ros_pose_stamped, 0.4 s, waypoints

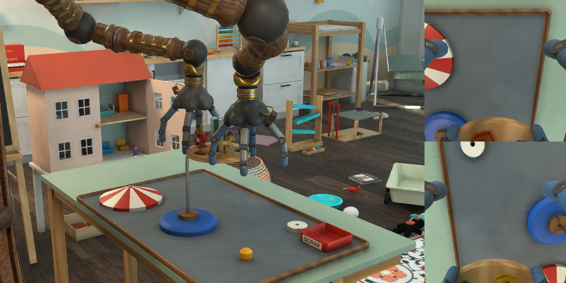R 644 -20 178, 0 -4 -100, -82 57 -2, 182, tips 0 -100 179, 99 0 179, 0 102 178, -103 0 178. L 594 268 176, -2 4 -100, 58 82 2, 183, tips 0 100 179, 100 0 179, 0 -102 178, -102 0 178. Camera -140 -1477 679, 40 88 -26, 91 -42 -1
right_pose: {position: {x: 0.6439, y: -0.0199, z: 0.1775}, orientation: {x: 0.461, y: -0.887, z: 0.019, w: 0.011}}
right_gripper: {position: 0.1822}
right_thumb: {thumb_x: 0.0000, thumb_y: -0.0997, thumb_z: 0.1786}
right_index: {index_x: 0.0993, index_y: -0.0001, index_z: 0.1788}
right_middle: {middle_x: 0.0000, middle_y: 0.1022, middle_z: 0.1780}
right_ring: {ring_x: -0.1026, ring_y: 0.0002, ring_z: 0.1780}
left_pose: {position: {x: 0.5942, y: 0.2677, z: 0.1759}, orientation: {x: -0.303, y: -0.953, z: -0.016, w: 0.015}}
left_gripper: {position: 0.1826}
left_thumb: {thumb_x: 0.0000, thumb_y: 0.1000, thumb_z: 0.1787}
left_index: {index_x: 0.0996, index_y: 0.0002, index_z: 0.1787}
left_middle: {middle_x: 0.0005, middle_y: -0.1022, middle_z: 0.1783}
left_ring: {ring_x: -0.1023, ring_y: 0.0000, ring_z: 0.1785}

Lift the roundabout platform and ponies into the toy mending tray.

right_pose: {position: {x: 0.6390, y: -0.0066, z: 0.0975}, orientation: {x: 0.459, y: -0.889, z: 0.008, w: 0.003}}
right_gripper: {position: 0.1816}
right_thumb: {thumb_x: 0.0000, thumb_y: -0.0997, thumb_z: 0.1783}
right_index: {index_x: 0.0995, index_y: -0.0001, index_z: 0.1792}
right_middle: {middle_x: -0.0270, middle_y: 0.1022, middle_z: 0.1750}
right_ring: {ring_x: -0.0978, ring_y: 0.0243, ring_z: 0.1769}
left_pose: {position: {x: 0.5900, y: 0.2587, z: 0.0959}, orientation: {x: -0.302, y: -0.953, z: -0.007, w: 0.005}}
left_gripper: {position: 0.1818}
left_thumb: {thumb_x: 0.0000, thumb_y: 0.0998, thumb_z: 0.1787}
left_index: {index_x: 0.0993, index_y: 0.0002, index_z: 0.1791}
left_middle: {middle_x: -0.0286, middle_y: -0.1011, middle_z: 0.1752}
left_ring: {ring_x: -0.0973, ring_y: -0.0240, ring_z: 0.1765}
